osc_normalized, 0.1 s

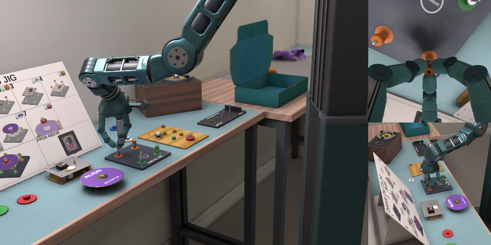R 474 -159 50, 0 0 -100, 53 85 0, 8, tips 0 -12 152, 10 6 152, -12 7 152. Base. Camera 173 1089 543, 7 -94 -32, -100 -7 -3

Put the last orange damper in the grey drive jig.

[0.001, 0.001, -0.022, 0.000, 0.000, 0.000, 1.00, 0.000, 0.000, 0.000, 0.000, 0.000, 0.000, 0.006, 0.000, -0.002, 0.000, 0.000, 0.000]
